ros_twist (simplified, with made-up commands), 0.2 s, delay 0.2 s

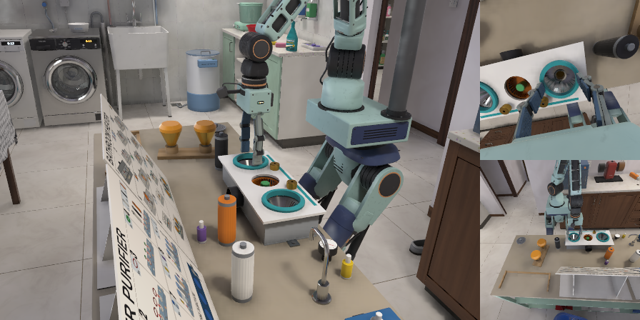R 394 151 924, 1 0 -100, 4 -100 0, 78. Base. Camera 753 1117 1361, -29 -86 -41, -95 31 2

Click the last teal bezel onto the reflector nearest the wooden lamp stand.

twist: {linear: {x: 0.001, y: -0.001, z: -0.042}, angular: {x: 0.00, y: 0.00, z: 0.00}}
gripper: {position: 0.078}
cmd_vel: {linear: {x: 0.000, y: 0.000}, angular: {z: 0.00}}
